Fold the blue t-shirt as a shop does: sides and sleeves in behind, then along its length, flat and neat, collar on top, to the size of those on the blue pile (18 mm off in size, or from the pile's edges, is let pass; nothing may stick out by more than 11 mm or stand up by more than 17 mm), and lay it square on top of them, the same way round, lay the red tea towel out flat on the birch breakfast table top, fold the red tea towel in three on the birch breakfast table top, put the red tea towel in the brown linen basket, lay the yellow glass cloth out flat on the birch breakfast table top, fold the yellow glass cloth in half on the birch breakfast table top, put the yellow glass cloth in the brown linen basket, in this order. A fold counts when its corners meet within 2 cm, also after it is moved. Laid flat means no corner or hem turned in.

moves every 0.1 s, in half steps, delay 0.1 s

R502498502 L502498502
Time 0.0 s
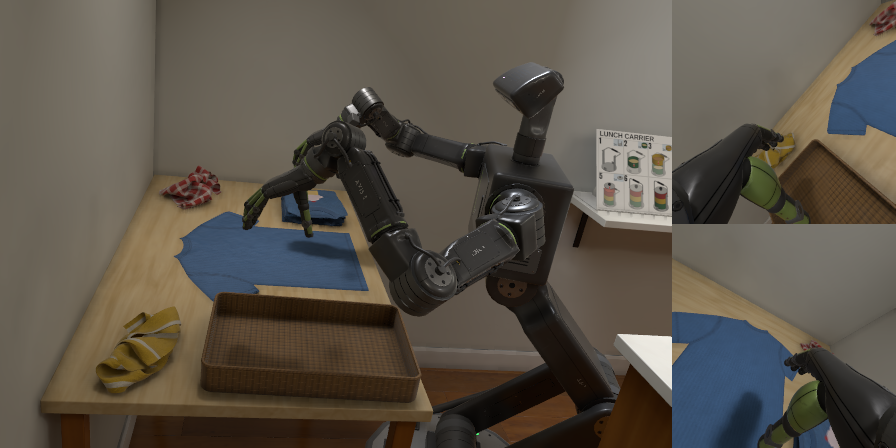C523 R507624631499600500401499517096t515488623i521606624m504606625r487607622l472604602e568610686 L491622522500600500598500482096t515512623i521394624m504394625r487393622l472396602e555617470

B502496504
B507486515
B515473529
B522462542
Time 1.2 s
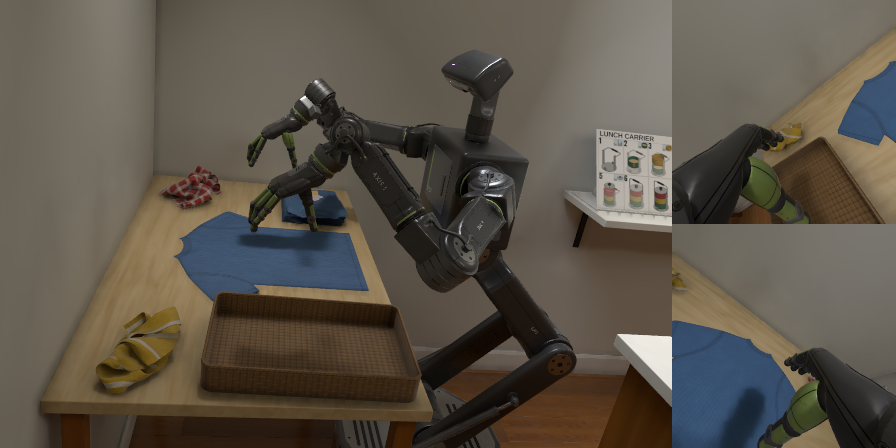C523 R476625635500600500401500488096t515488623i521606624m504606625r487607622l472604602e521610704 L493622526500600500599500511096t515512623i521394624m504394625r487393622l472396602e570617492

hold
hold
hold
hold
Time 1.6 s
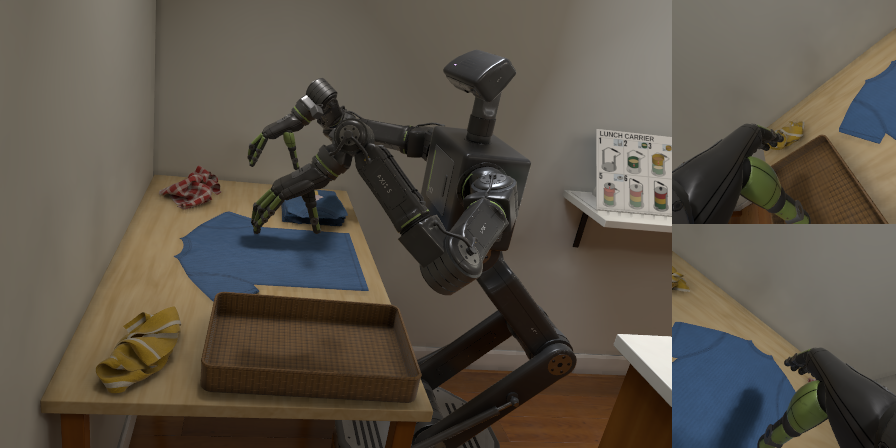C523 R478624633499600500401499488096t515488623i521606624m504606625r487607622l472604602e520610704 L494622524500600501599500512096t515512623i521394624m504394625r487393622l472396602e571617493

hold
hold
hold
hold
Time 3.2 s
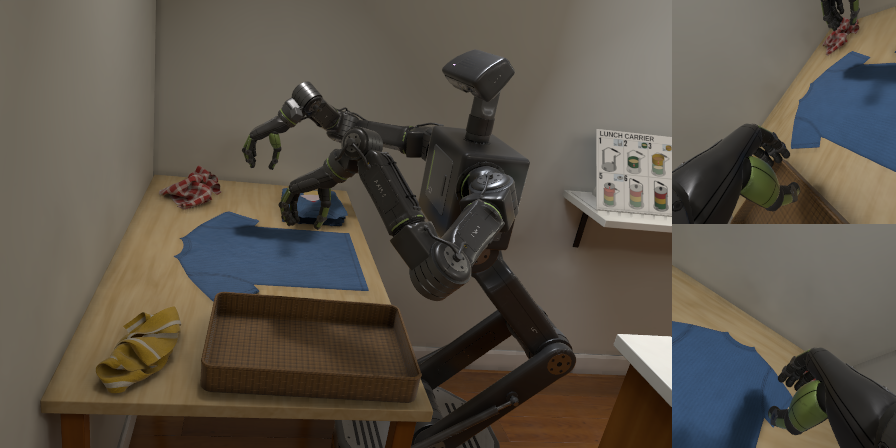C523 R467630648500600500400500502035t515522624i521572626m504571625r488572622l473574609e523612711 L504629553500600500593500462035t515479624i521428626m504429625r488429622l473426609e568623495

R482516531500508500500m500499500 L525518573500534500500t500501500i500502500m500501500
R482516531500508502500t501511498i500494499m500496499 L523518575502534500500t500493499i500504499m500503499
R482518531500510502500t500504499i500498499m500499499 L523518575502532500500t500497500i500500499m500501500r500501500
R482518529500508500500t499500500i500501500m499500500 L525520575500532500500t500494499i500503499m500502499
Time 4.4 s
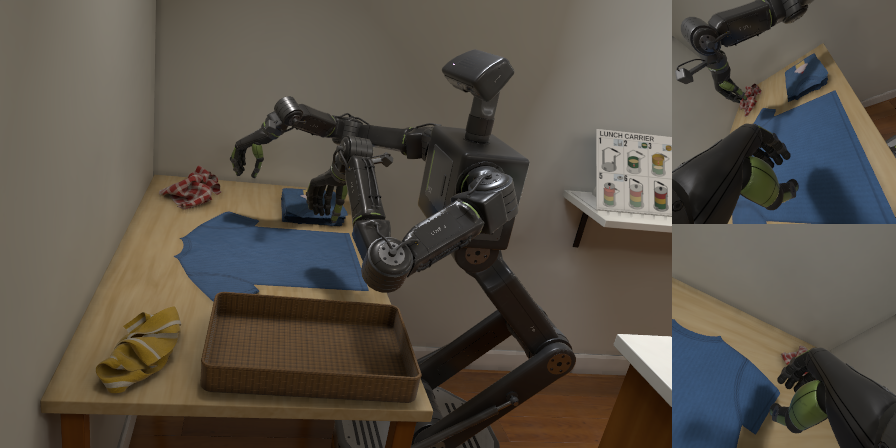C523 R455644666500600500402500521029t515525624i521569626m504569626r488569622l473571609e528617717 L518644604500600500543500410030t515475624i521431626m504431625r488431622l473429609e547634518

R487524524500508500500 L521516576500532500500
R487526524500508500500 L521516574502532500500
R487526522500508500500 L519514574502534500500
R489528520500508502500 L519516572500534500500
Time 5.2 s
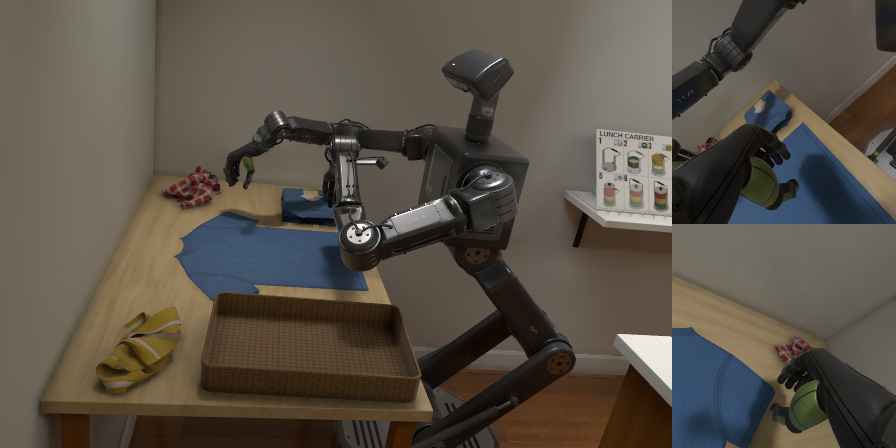C523 R449657676500600500405500531029t515525624i521569626m504569626r488569622l473571609e530621719 L526651636500600500495500400030t515475624i521431626m504431625r488431622l473429609e535637545

R490532516500506502500 L517524574500532500500
R492532513500506502500 L517528576502532500500e490490568
R494534513500504500500 L520532578502532500500e484466559
R494534511500504500500 L517540574502532502500e484456557
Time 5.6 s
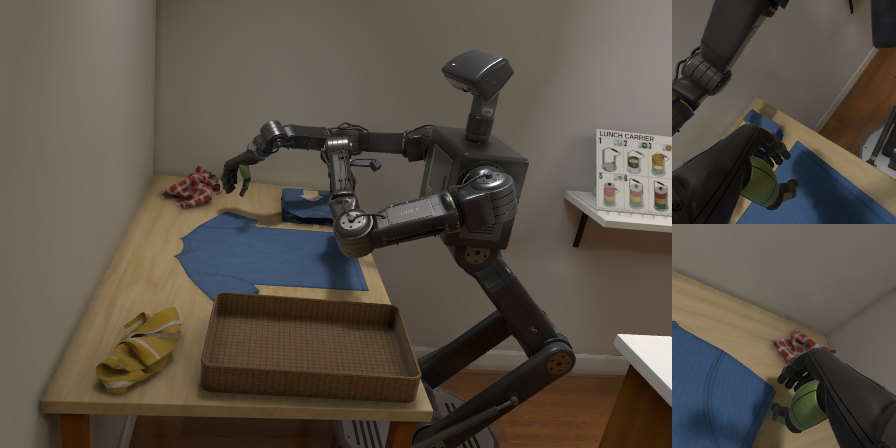C523 R446664680500600500406500535029t515525624i521569626m504569626r488569622l473571609e530624718 L530658653501600500471500404030t515475624i521431626m504431625r488431622l473429609e532637560

R494532511500504500500 L514550569502530502500e489458560
R495530509500504500500 L512554557502524500500e496470553
R497524507500504502500 L508552541502516500500e498480545
R499518504 L506540527502510500500e503496532
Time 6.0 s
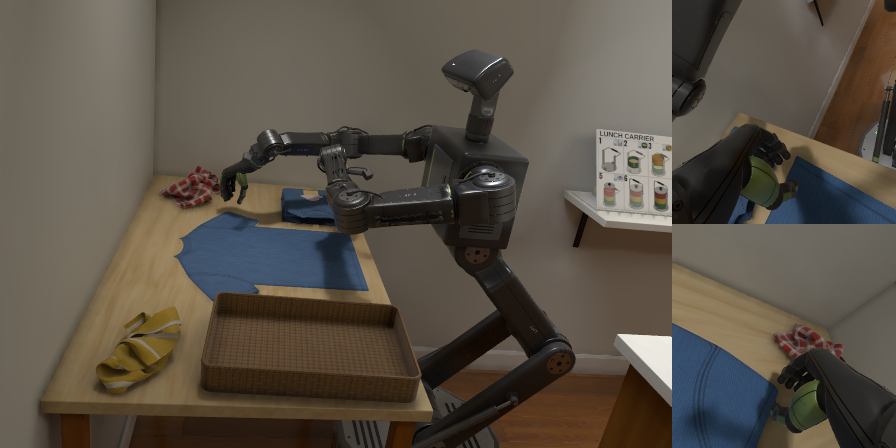C523 R444672682500600499407500538029t515525624i521569626m504569626r488569622l473571609e531627718 L533669667500600500452500412030t515475624i521431626m504431625r488431622l473429609e530628572

R500510502500502500500 L504526516500508500500
R500502500 L505512507
hold
hold
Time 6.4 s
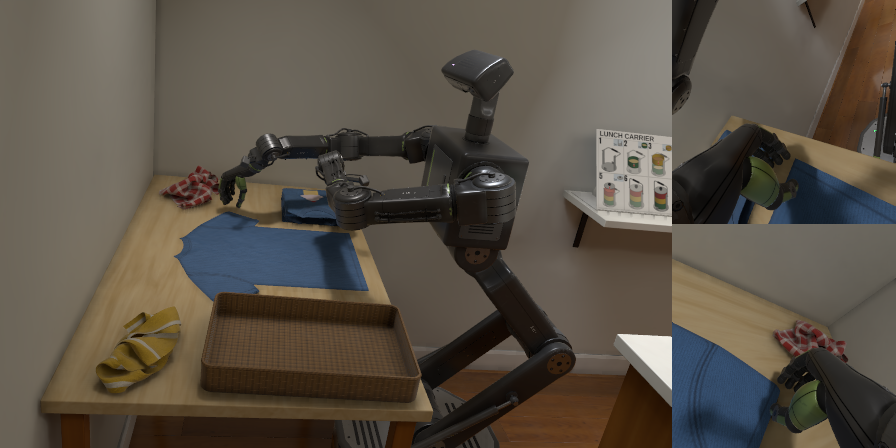C523 R444674683500600499408500539029t515525624i521569626m504569626r488569622l473571609e531628717 L533674671501600499448500414030t515475624i521431626m504431625r488431622l473429609e531628578

L502498498
hold
hold
R504496497 L502496498
R504494497
L503496495
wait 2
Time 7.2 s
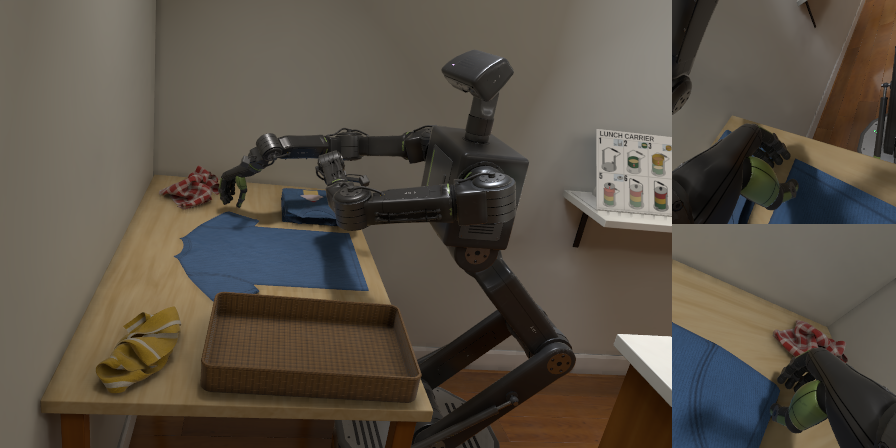C523 R444674683500600499408500539029t515525624i521569626m504569626r488569622l473571609e531628717 L533674670501600500448500414030t515475624i521431626m504431625r488431622l473429609e531628577

L502498500
R502500500 L502502500
R500508498 L504510497
R500516498 L503516495
R502520498 L501520496
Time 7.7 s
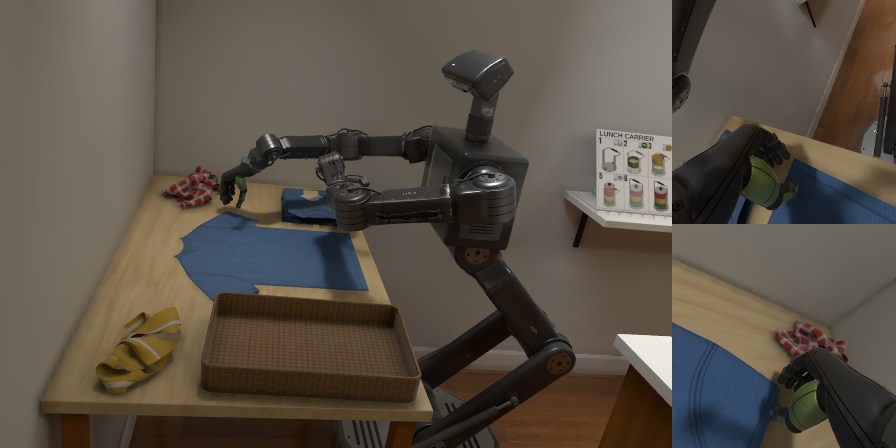C523 R444675683500600499408500539029t515525624i521569626m504569626r488569622l473571609e531628717 L533675670501600500448500414030t515475624i521431626m504431625r488431622l473429609e531629577

R502522500 L502522498
R502520500 L502520498
R504514499 L502514500
R504508497 L502510498
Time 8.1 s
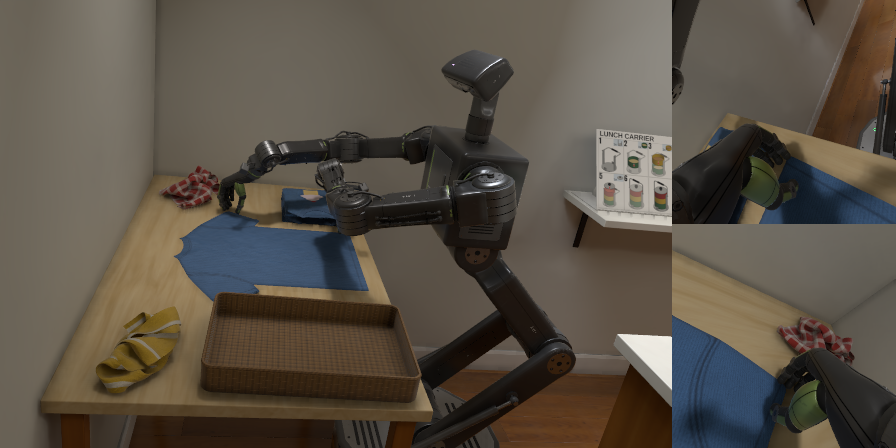C523 R444680683500600499408500539029t515525624i521569626m504569626r488569622l473571609e531630717 L533680670501600499448500414030t515475624i521431626m504431625r488431622l473429609e532632577

R502506498 L504508497
R502504498
L502502500
R502498500 L502500500
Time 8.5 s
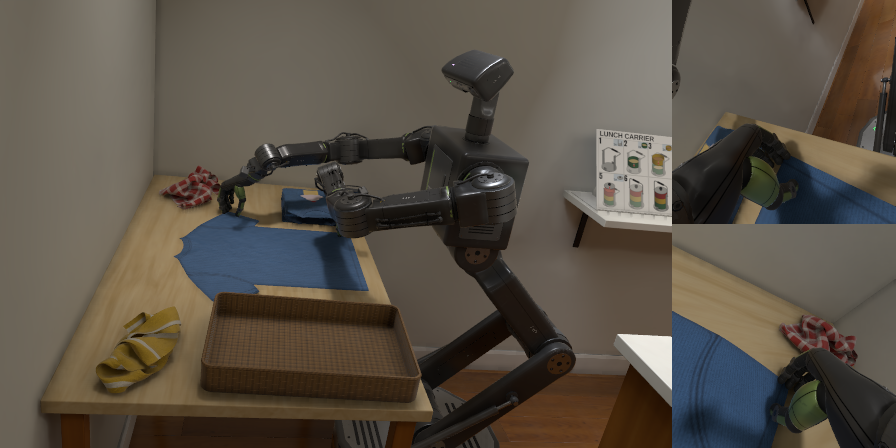C523 R444682683500600499408500539029t515525624i521569626m504569626r488569622l473571609e531631716 L533682670501600500448500414030t515475624i521431626m504431625r488431622l473429609e532633577

hold
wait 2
R502502500 L502500498
R502504500m500500499 L502504498
hold
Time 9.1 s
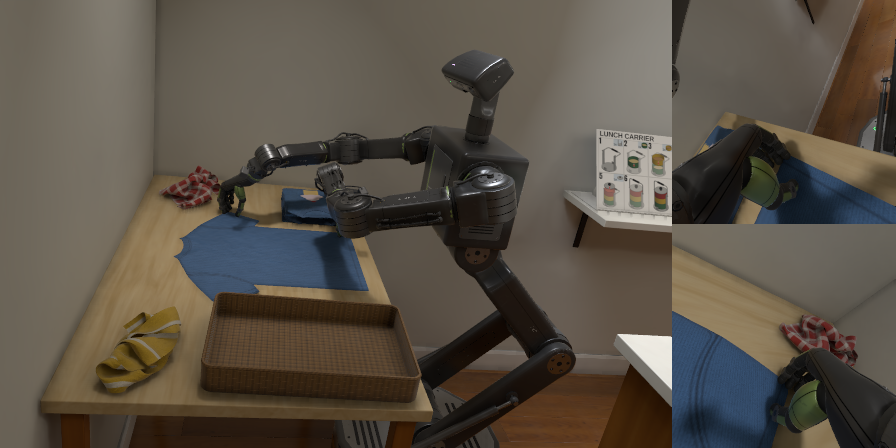C523 R444682683500600499408500539029t515525624i521569625m504569625r488569622l473571609e531631716 L533682670500600500448500414030t515475624i521431626m504431625r488431622l473429609e532633577

hold
R502504498t501500500
Rm500500501
R504504499t501505500i500495500m500497501r500495500l500495500 Lt500496501i500506500m500504501r500505500l500505500
R506502497m500496501 L499500496
R508502497i500495500m500495500r500494500l500495500 L499502494t500496500i500506500m500505500r500505500l500505500
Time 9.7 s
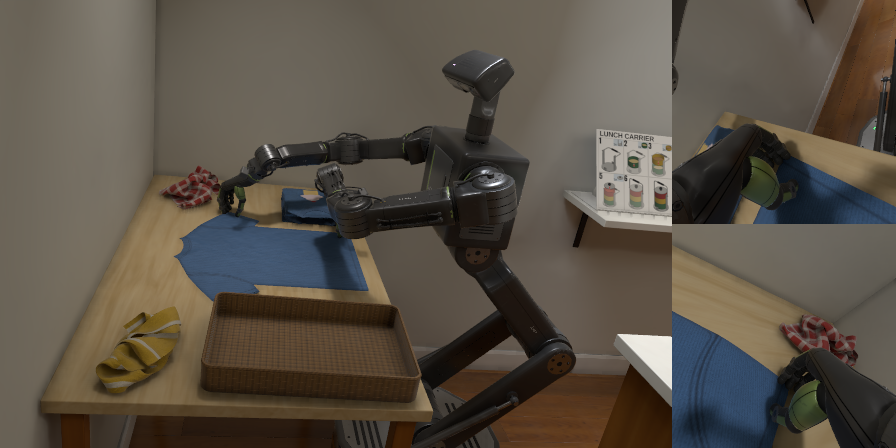C523 R444682683500600499408500539029t515525624i521568625m504568625r488568622l473571609e531631716 L533683670501600500448500414029t515475624i521432626m504431625r488431622l473429609e532634577

R508502497t500505500i500494500m500495500r500494500l500495500 L499502492t500494500i500507500m500506500r500505500l500505500
R508502497t500504500i500495500m500495500r500495500l500495500 L499502492t500494500i500506500m500506500r500505500l500505500
R510502497t500504500i500494500m500495500r500494500l500495500 L499502492t500495500i500507500m500505500r500505500l500505500
R510502497t500505500i500494500m500495500r500494500l500495500 L499502494t500494499i500507499m500506499r500505500l500505500
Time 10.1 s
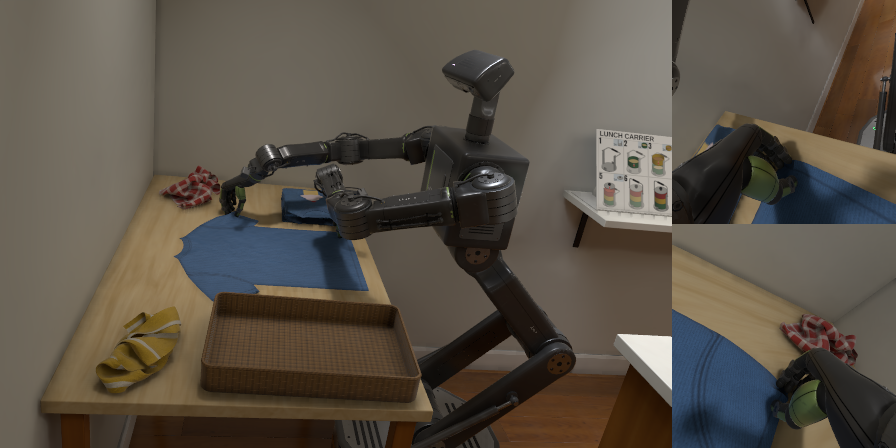C523 R444682683500600499408500539018t515530625i521562626m504563625r488562622l472565609e532631717 L533683669501600500449500414018t515470625i521438626m504437626r488437622l472435609e532634576

R508502497t500505500i500494500m500495500r500494500l500495500 L499502494t500494499i500507499m500506499r500505500l500505500
R508502497t500504500i500494500m500495500r500494500l500495500 L499502492t500494500i500507500m500505500r500505500l500505500
R508502497t500505500i500493499m500495500r500494500l500495500 L499502492i500505500m500504500r500505500l500505500
R507502495t499506500i500493499m500495500r500494500l500495500 L499502494t500495500i500505499m500505500r500505500l500505500
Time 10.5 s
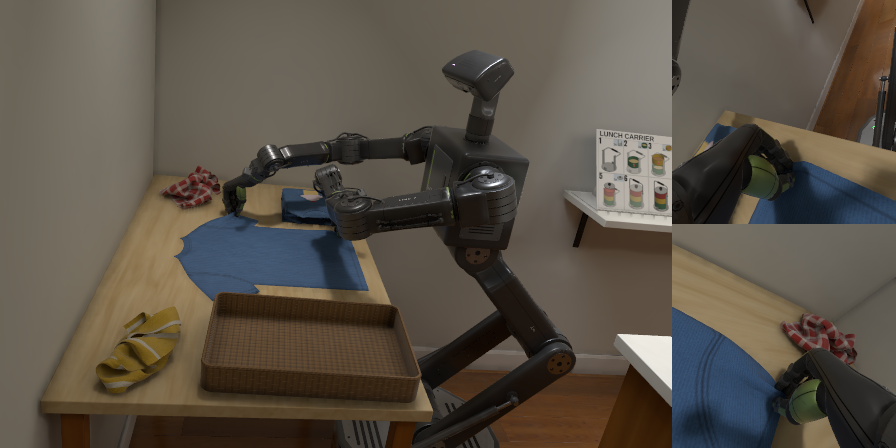C523 R446682682500600499408500539007t515535625i521555626m504557625r488555622l472558609e532631717 L532683668501600500449500414004t515464624i521447625m504444625r488444622l472442609e532634576

Rt499506500i500493499m500495500r500495499l500495500 L499502494t500494500i500505499m500505500r500506500l500505500
R506504497t500507500m500494500l500495500 Lt500493500m500505500r500506500l500505500
Rt500504499m500493499l500496500 Lt500493499m500505500l501504500
Rt501516495i499492497m500495498 Lm500501499
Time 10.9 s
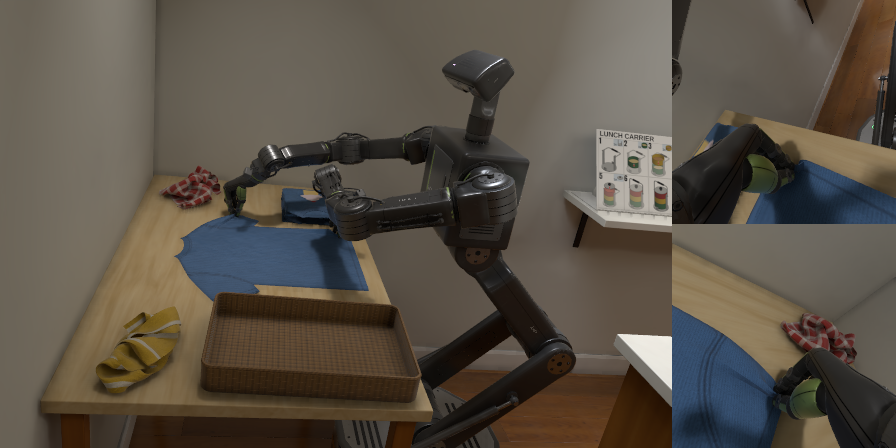C523 R446682682500600499408500539000t515537626i522551626m504553626r487548622l472552609e532631718 L532683667501600500449500414000t515460625i521450626m504449626r487450622l472448609e532634575

Rt502529488i498485493m501493495 Lt501484494i499509497m500505497
Rt504538482i497480491m501491494 Lt503472488i498514494m501507496
Lt504465483i497518492m501510495
Lt505467483
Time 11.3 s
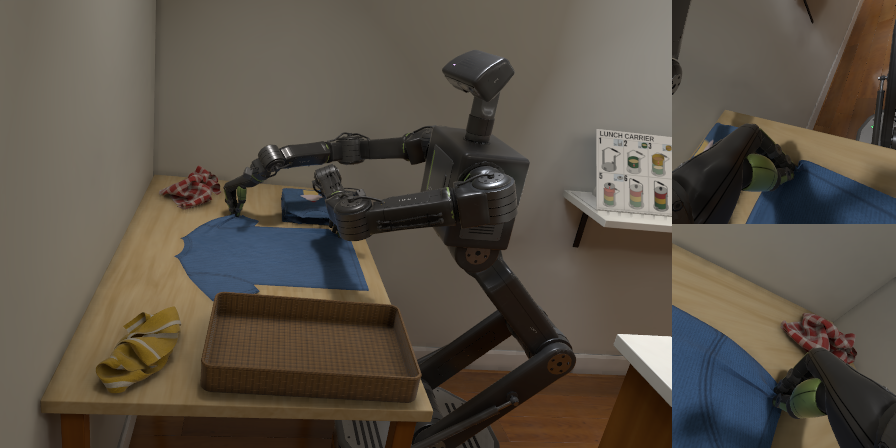C523 R446682682500600499408500539000t515537626i520550625m504549625r487547621l472549609e532631718 L532683667500600500448500414000t514458625i522451625m504450626r488453622l473451609e532634575

L502500500
hold
hold
R502494498 L502492498t505472486
R504482497 L504482497
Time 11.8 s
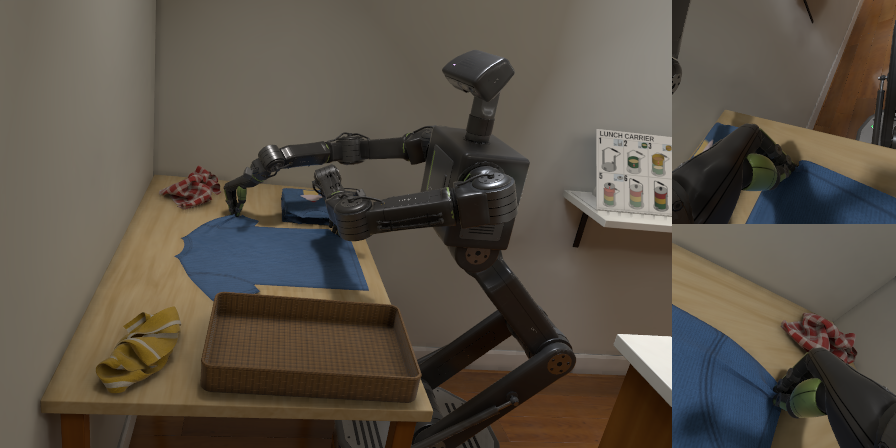C523 R447682682500600499408500539000t515538626i522550626m503548624r487547621l472549609e532631718 L532683667500600500448500414000t513453623i522452625m504452625r488453622l473451609e532634575

R503466493e498496498 L505468495502500502500
R504454489 L507460493502498502500
R506452483502496502500 L507466491504494501500
R505454481505492503500 L505476491506490499500
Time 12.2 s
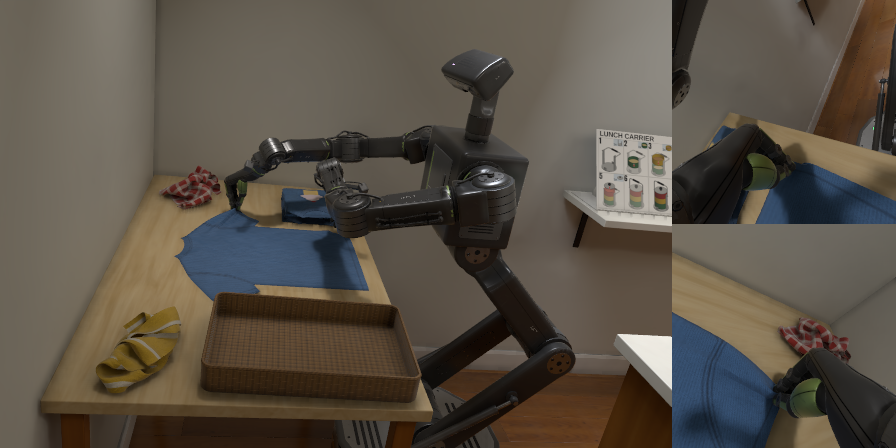C523 R447675680500600500408500539000t515539626i522550626m503548624r487547621l472549609e532630718 L532677667500600501449500414000t513452624i522452625m504452625r488453622l473451609e531631573

R505460481505490505500 L503484492508488499500
R504470483505488505500 L505488491508488501500t502504501i499498500m500498500r500496500l500496500e497496476
R504478483505488503500 L505492493506490501500
R504484485503488504500 L503494493506492501500
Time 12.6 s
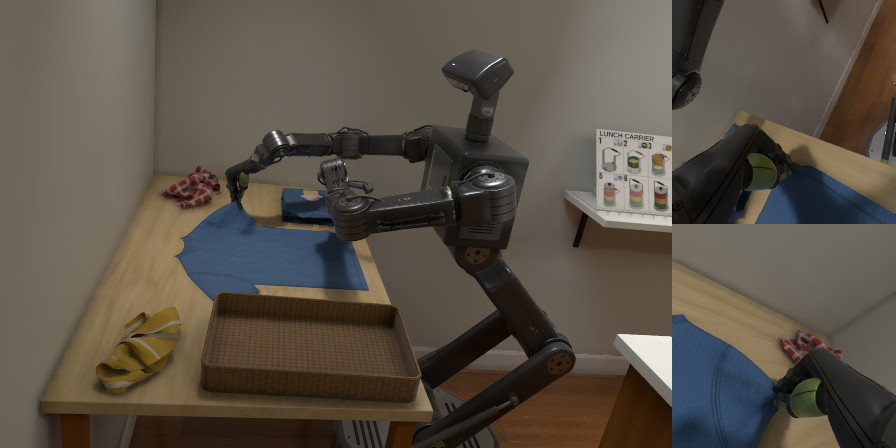C523 R447668677496600503405496531000t515539626i522550626m503548624r487547621l472549609e531627718 L533674665499600506457505410000t514454624i522449626m504451625r488452622l473449609e530631568

R504490489503490504500 L503498495504494499500t502492497i498507498m501502499
R503492493 L504498497502496500500t502490497
R501494496500498502500 L502500498t501497499i499504499m500501500
R502496498 Lt501501500i500502499m500499500
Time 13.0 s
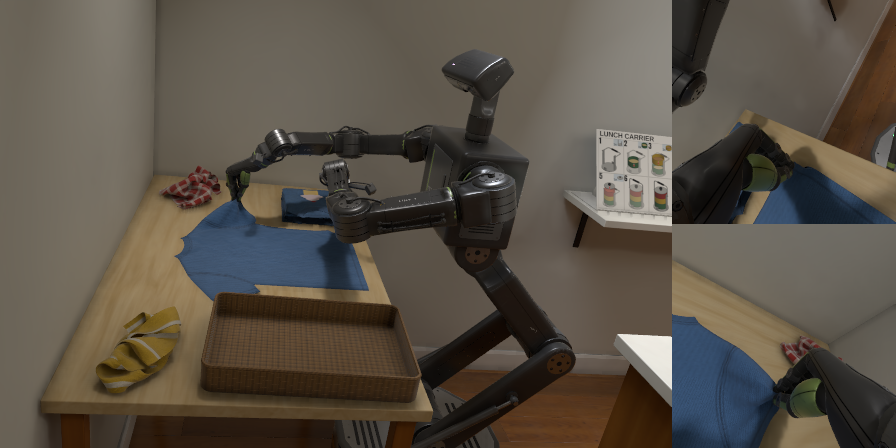C523 R448666675494600504404494526000t515539626i522550626m503548624r487547621l472549609e531627719 L533674665499600508460507408000t514455624i521448626m504450625r488449622l473447609e530631565

Lt501502500i500501500
hold
Lt501498499
Lm500501500
Li500501500
Lt501497499
hold
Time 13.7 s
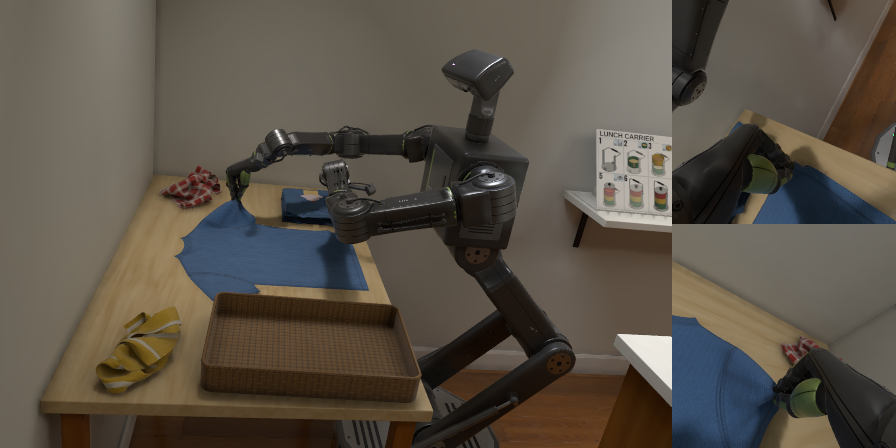C523 R448666675494600504404493526000t515539626i522550626m503548624r487547621l472549609e532627719 L533674665499600508460507408000t513457624i521449626m504449626r488449622l473447609e530631565

Lm500501499
hold
Li500501499
hold
Lt501497499
Li500502499
L502498500500498500500
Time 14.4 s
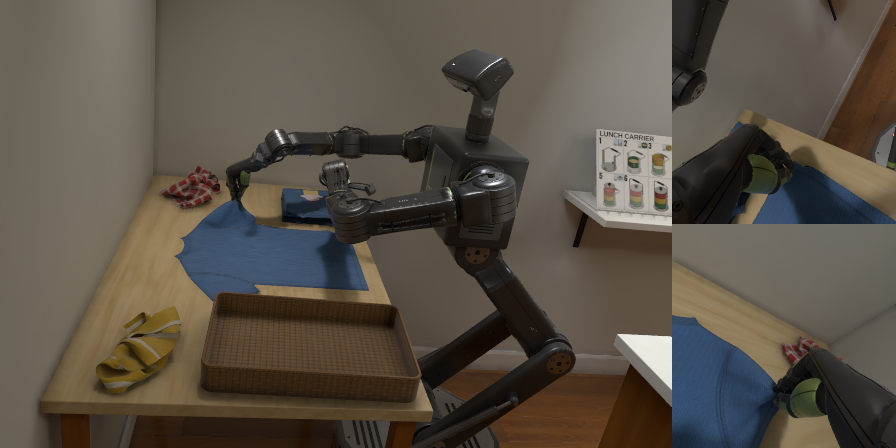C523 R448666675494600504404493526000t515539626i522550626m503548624r487547621l472549609e532627719 L533674665499600508460507408000t514457624i522448626m504449625r488449622l473447609e530631565

L502500500500496500500t501503500i500497501m500496500r500495500l499495500
L500502502500492500500t501513500i501488501m500488500r500490500l499491500
L499506504498488500500t501518500i500484500m500484500r500486500l500484500
L499508504496486499500i500485500m500487500r500490499l500488500
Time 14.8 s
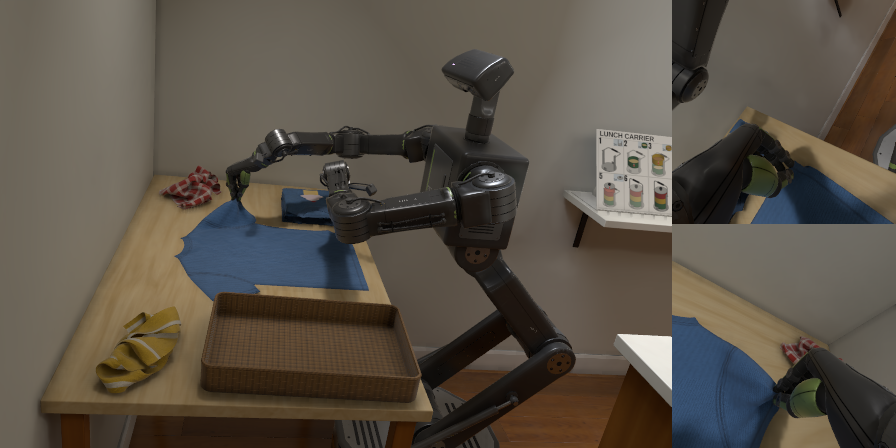C523 R448666675494600504404493526000t515539626i522550626m503548624r487547621l472549609e532627719 L533674665499600508465507407006t514463624i522442626m504442625r488443622l472441609e530631565

L497508505496484499500i499492499r500491500l500492500
L497508507498484498500i499497500l500497500
L499508506498486498500
L499506504498488500500t500500501i499501500
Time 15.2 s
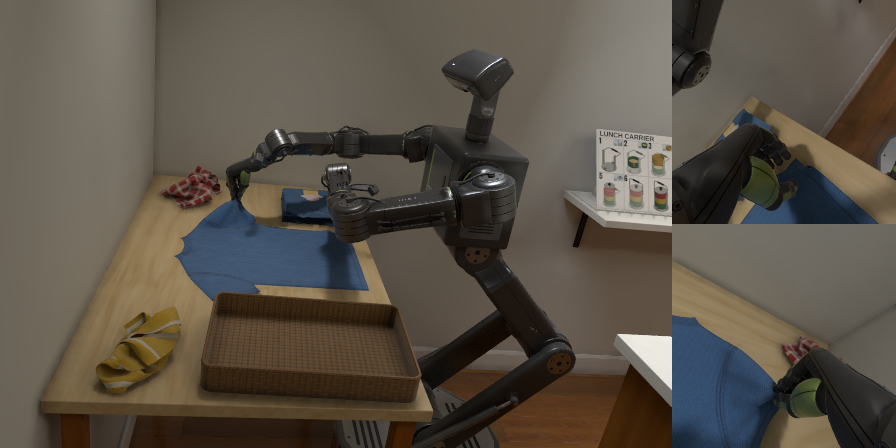C523 R448666675494600504404493526000t515539626i522550626m503548624r487547621l472549609e532627719 L532676666500600505474505404028t515475624i522432625m504433625r488433622l472431609e530631566

L498504502498492500500i500501500
L500504500498496500500
L502510500
L504516497
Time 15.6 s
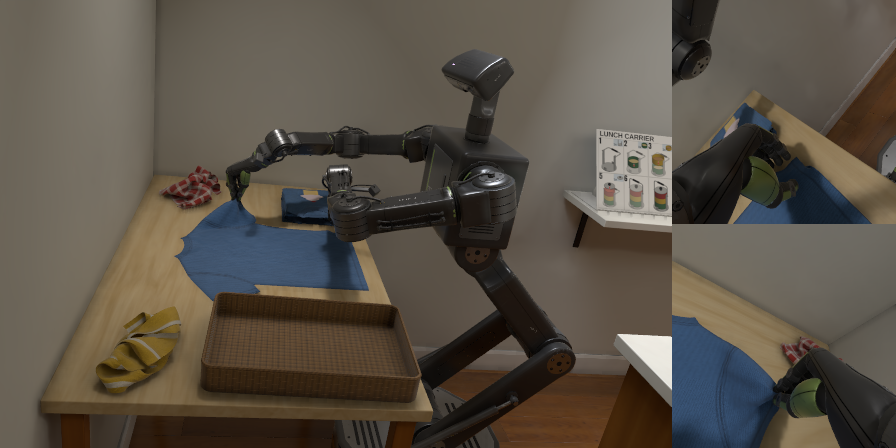C523 R448666675494600504404493526000t515539626i522550626m503548624r487547621l472549609e532627719 L531678667500600503480503402028t515475625i521432626m504433625r487432622l472430609e530631567

L502518498
L502516498
L502512500
L502508500
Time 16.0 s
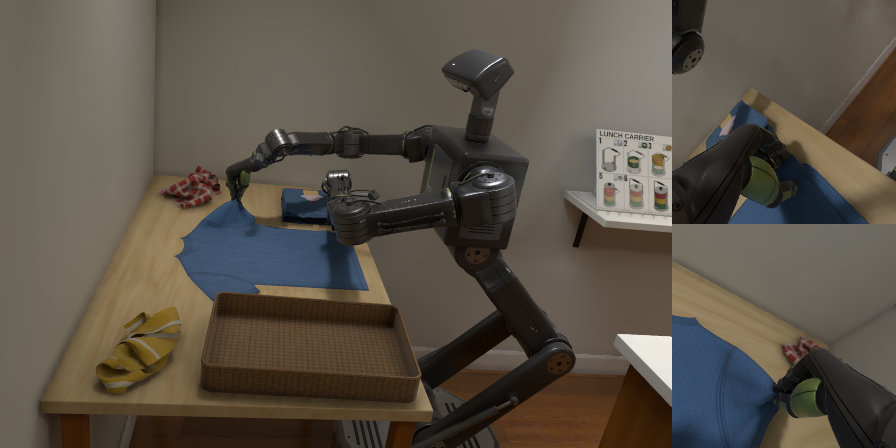C523 R448666675494600504404493526000t515539626i522550626m503548624r487547621l472549609e532627719 L531682667500600503480503402028t515475625i521432626m504433625r487432622l472430609e531633567

L502504498
L502506498
L502506498t501499499
hold
Lt501498500
Lt501498500
Lt501496500i500506499m500505500r500506500l500505500
L501504496t500495500i500506500
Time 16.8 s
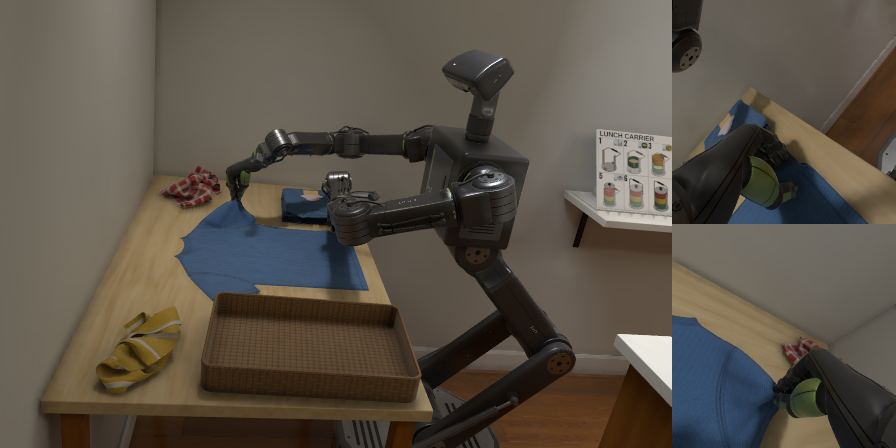C523 R448666675494600504404493526000t515539626i522550626m503548624r487547621l472549609e532627719 L531683667499600503480503402028t515475624i521432626m504433625r487432622l472430609e531634567

Li500506500r500506500l500505500
L501504494i500504500m500505500r500506500l500506500
L501504494t501496500i500506500m500505500r500506500l500506500
L501504494t501496500i500506500m500505500r500506500l500506500
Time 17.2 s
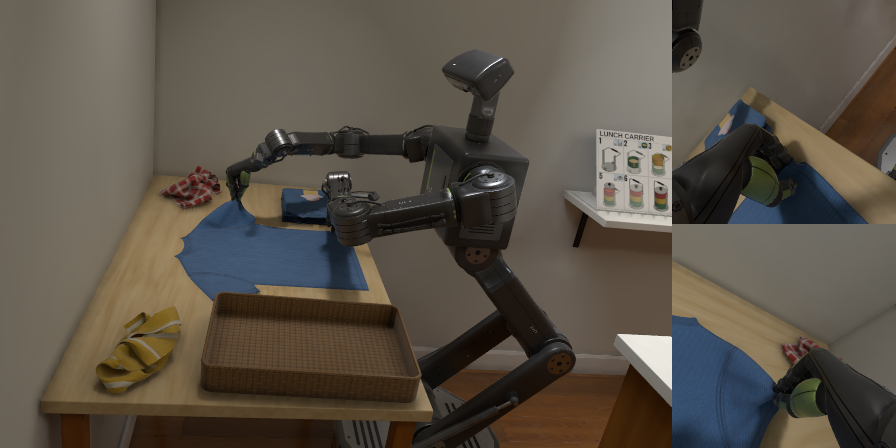C523 R448666675494600504404493526000t515539626i522550626m503548624r487547621l472549609e532627719 L531683667499600503480503402019t514472624i521439626m504438625r487439622l472436609e531634567

Lt500496500i500505500m500505500r500506500l501506500
L501504494t500495500i500506500m500505500r500506500l501506500
Lt500495500i500506500m500505500r500506500l500506500
L501504494t500495500i500506499m500505500r500506499l500506500
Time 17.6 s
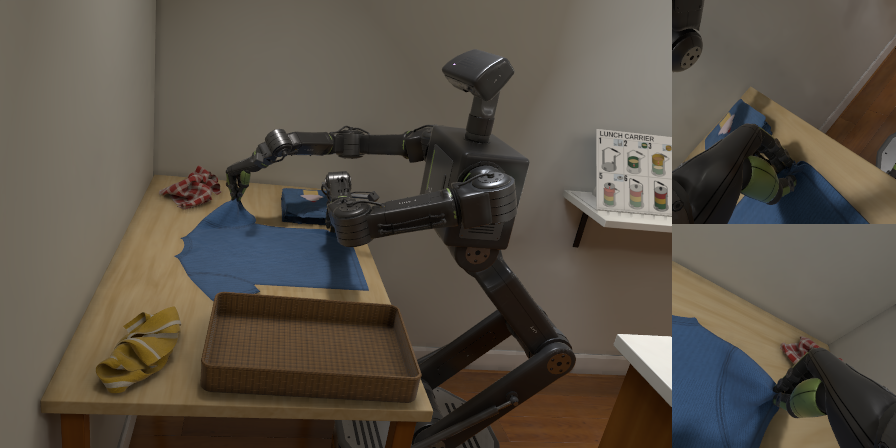C523 R448666675494600504404493526000t515539626i522550626m503548624r487547621l472549609e532627719 L531683666499600503480503402009t515468624i521445626m504444625r487446622l472444609e531634566

Lt500494500i500507498m500505500r500505499l500505500
Lt500494500m500506500
Lt500497499i499501499m500501499
Lt501484495i498508497m501504498
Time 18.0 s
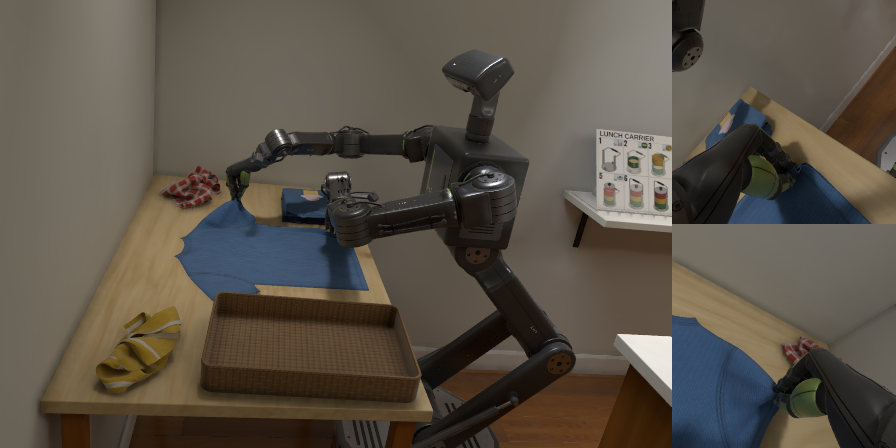C523 R448666675494600504404493526000t515539626i522550626m503548624r487547621l472549609e532627719 L531683666499600503480503402001t515465625i522450625m504449626r487452621l472450610e531634566

Lt503473489i498514494m501507496
Lt504466484i498519491m501510495
hold
Lt504468485i496518491
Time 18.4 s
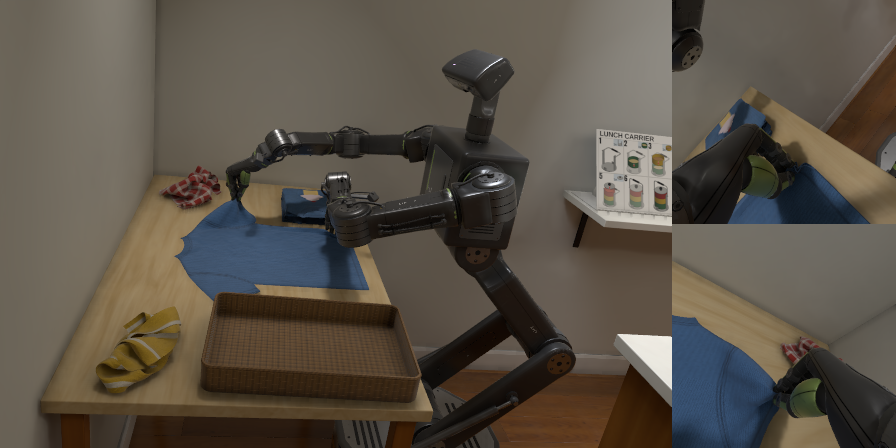C523 R448666675494600504404493526000t515539626i522550626m503548624r487547621l472549609e532627719 L531683666499600503480503402000t514462624i523450626m504450625r487453621l472451610e531634566

hold
Li497519491
hold
R503490492502498500500 L503498495502498500500
R503482481504494501500 L503488493
R507470465507490503500 L504474489506496501500
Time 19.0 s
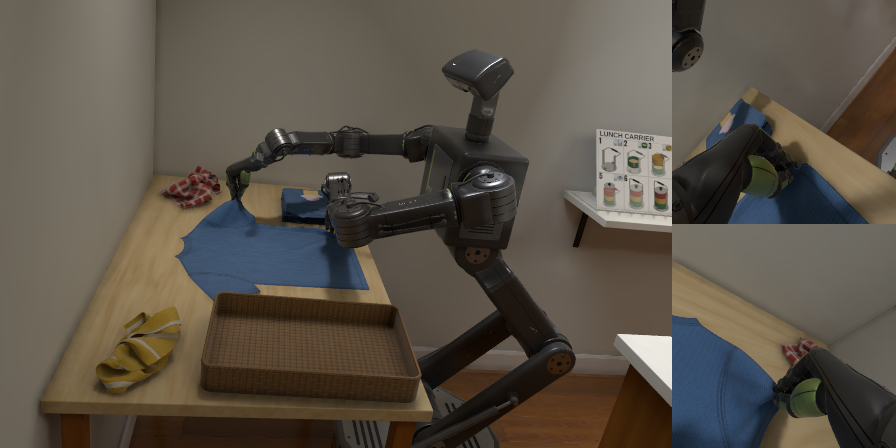C523 R448665674494600505403493525000t515539626i522550626m503548624r487547621l472549609e531626719 L531683665500600504481504402000t514461624i523449626m504450625r487453621l472451610e531634565

R509460452511486504500 L506460485508494501500
R510460444513482504500 L507464481510492501500e497490466
R510468442513480504500 L505476479512490500500e500496462
R508476442510480503500 L505486479512488500500
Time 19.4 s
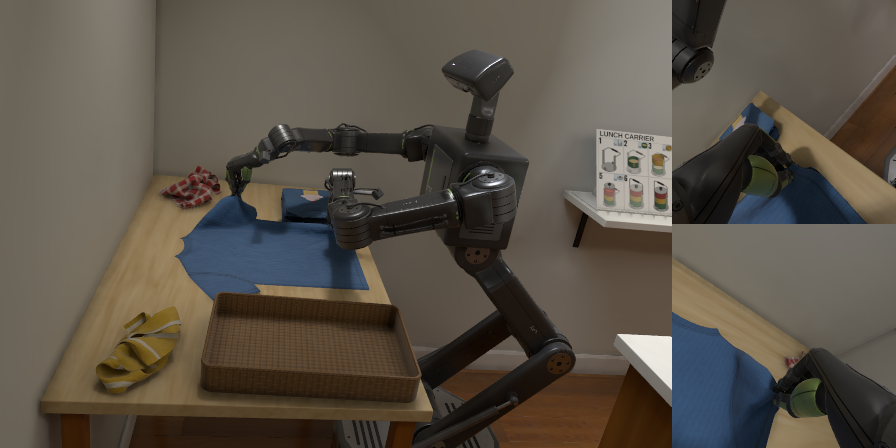C523 R449658665490599512401489513000t515539626i522550626m503548624r487547621l472549609e528624715 L532676663499599510486510402000t514461624i523449626m504450625r487453621l472451610e531632560

R508480444510480503500 L505488481512488498500
R510484444510480503500 L505490481512488498500
R510488444512480502500 L507492479512488498500
R510490442512480500500 L507496479510488499500
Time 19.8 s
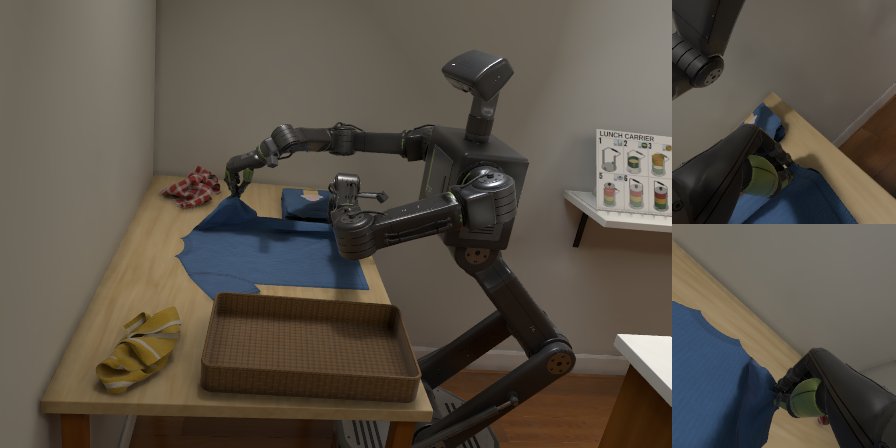C523 R450655653486597518401486497000t515539625i522550626m503548624r487547621l472549609e524622709 L532674659498598519495519402000t514461624i523449626m504450625r487453621l472451610e532634551

R509492440512480500500 L505498479510488501500
R509498440512482500500 L505498479512488500500
R511504436512482502500 L505498479512488498500
R510514434514484502500 L505500479512488498500
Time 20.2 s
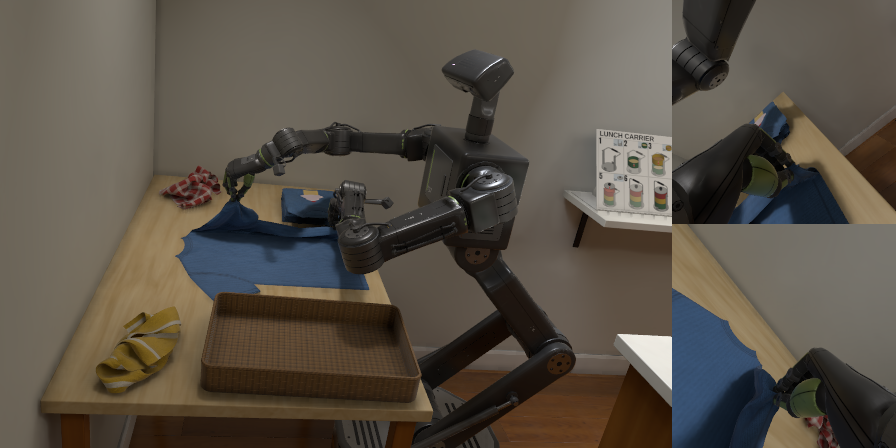C523 R452654642483596524402487484000t515539625i522550626m503548624r487547621l472549609e520621702 L533674655497597526503526403000t514461624i523449626m504450625r487453621l472451610e536639544

R511520436514484500500 L505500481512488498500
R511526438514484500500e486512443 L507500479512488498500
R511528438514486500500e490514445 L507500479512488498500
R509530440514486500500e492514445 L505502481512488496500
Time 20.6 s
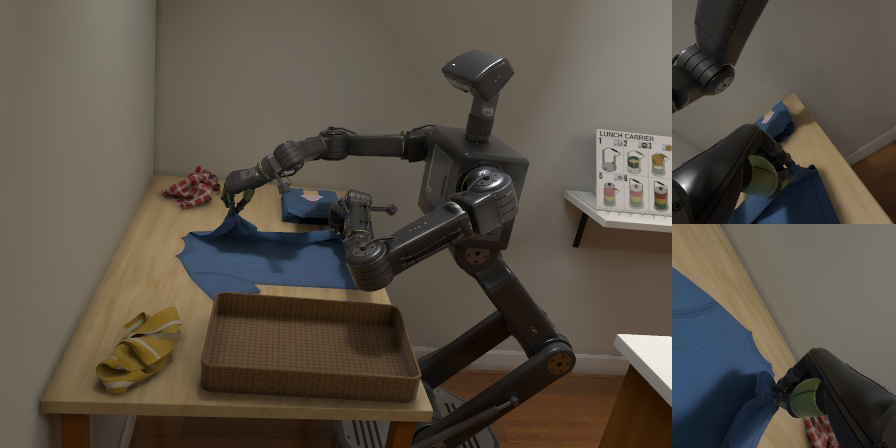C523 R453659627479592533405490469000t515539625i522550626m503548624r487547621l472549609e517622691 L533674651496594535513535407000t514461624i523449626m504450625r487453621l472451610e541645537

R510532442514484500500e492506447 L503504481512490496500
R511534448514486500500e493494454 L505506481510490497500
R508530456510488501500e494492458 L504504483510490497500
R507524467508492501500e497496466 L504502489508494499500
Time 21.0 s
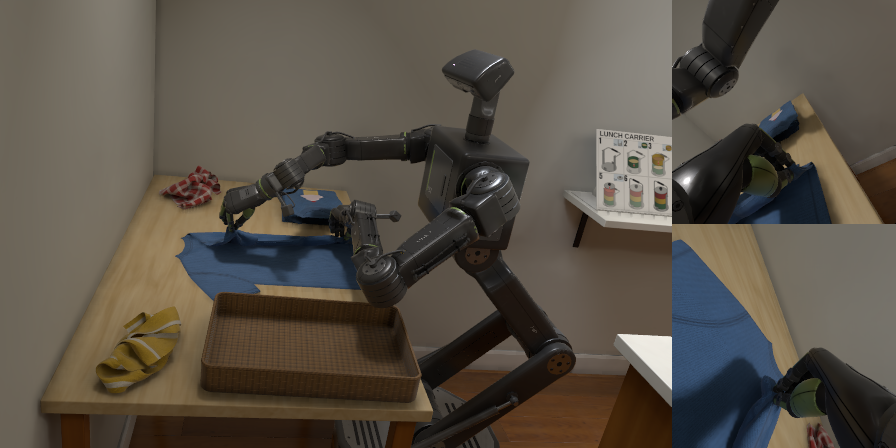C523 R455666616476588541409494459000t515539625i522550626m503548624r487547621l472549609e515623680 L534675647495591542521542412000t514460624i523449626m504450625r487453621l472451610e548650531

R505516477506494501500e499496478 L503502493504496499500
R502508488e498492486 L501502496502496500500
hold
hold
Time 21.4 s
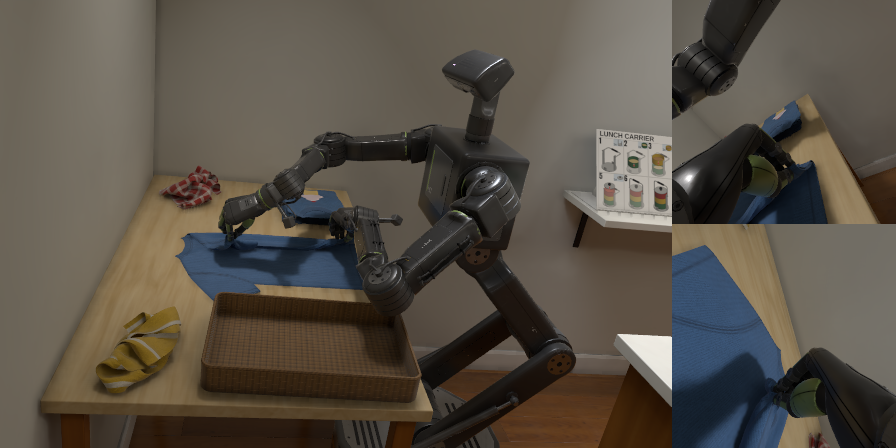C523 R455670611474586543411495455000t515539625i522550626m503548624r487547621l472549609e515622674 L534676646494589545524545414000t514460624i523449626m504450626r487453621l472451610e551653528

L502498502
hold
hold
R502500502 L503498504
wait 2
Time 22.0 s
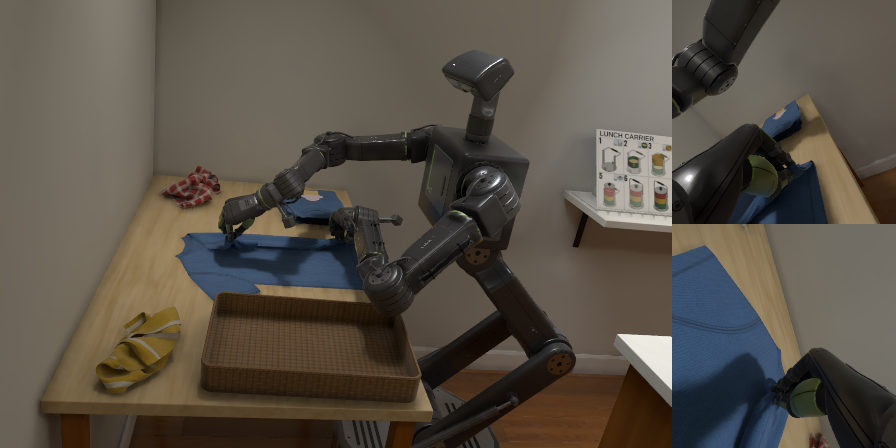C523 R455670611474587543411495456000t515539625i522550626m503548624r487547621l472549609e515621675 L534675646494589545525545414000t514460624i523449626m504450626r487453621l472451610e551653529

hold
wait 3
R502502498504498499500 L504500497502500500500
R499506494508496499500 L503502495504498499500
R496512488512494498500 L505506493506496499500
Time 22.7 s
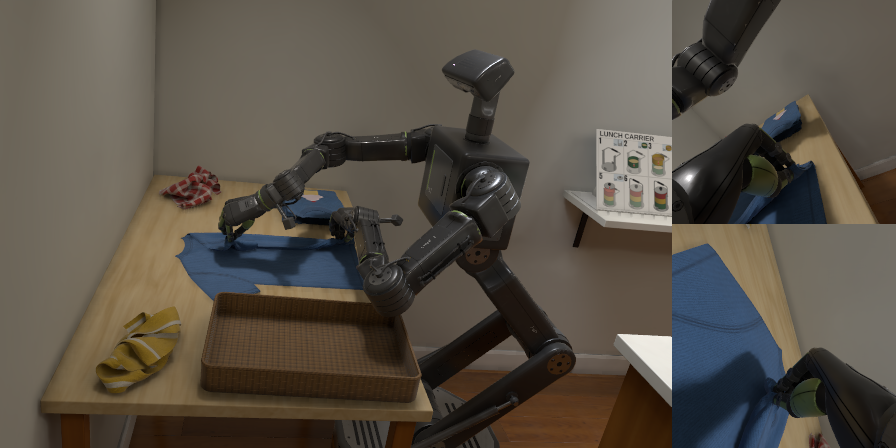C523 R455671611474586544411496455000t515539625i522550626m503548624r487547621l472549609e515621674 L534676646494589546525546414000t514460624i523449626m504450626r487453621l472451610e552653528

R494516487514494498500 L505506493506496499500
R496520486514494498500 L505508491506496497500
R494518489514494498500e501496465 L505508493506496497500
R494514489512494498500e502492469 L505506493506496499500
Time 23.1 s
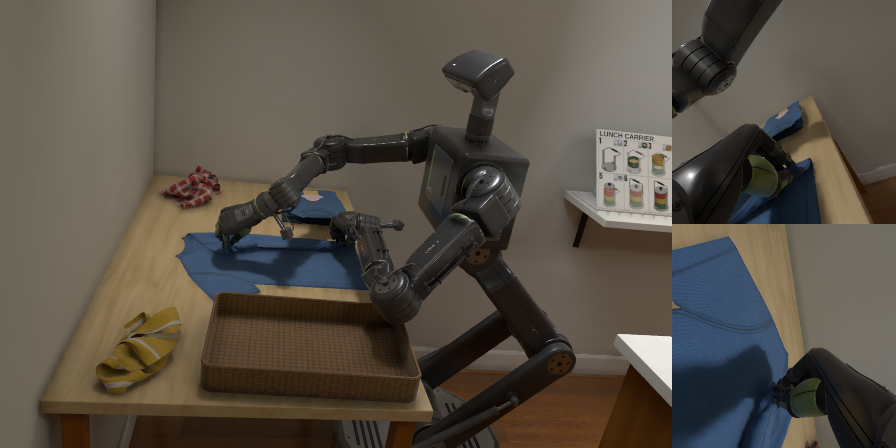C523 R454675609473581552413503451000t515539625i522550626m503548625r487547621l472549609e515622668 L535677644494587549528549417000t514460624i523449626m504450626r487453621l472451610e556656526

R497510490510494501500e500492470 L505504495506496499500
R499508494508496501500 L504504497
R497504496506498499500 L504504497502498500500
R500502498
